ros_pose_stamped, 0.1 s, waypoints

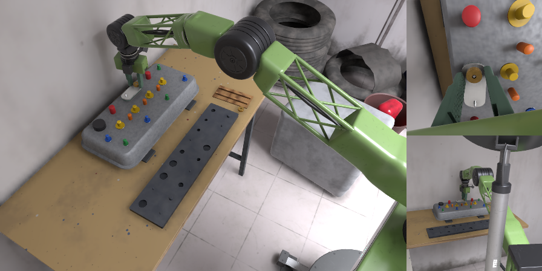R 1137 181 106, 1 0 -100, -88 -47 -1, 33. Camera 302 666 933, 44 -46 -77, -72 -70 0
pose: {position: {x: 1.1371, y: 0.1809, z: 0.1061}, orientation: {x: -0.859, y: 0.513, z: -0.004, w: 0.001}}
gripper: {position: 0.0332}

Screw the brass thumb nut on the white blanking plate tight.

pose: {position: {x: 1.1361, y: 0.1801, z: 0.1056}, orientation: {x: -0.960, y: 0.280, z: -0.004, w: 0.002}}
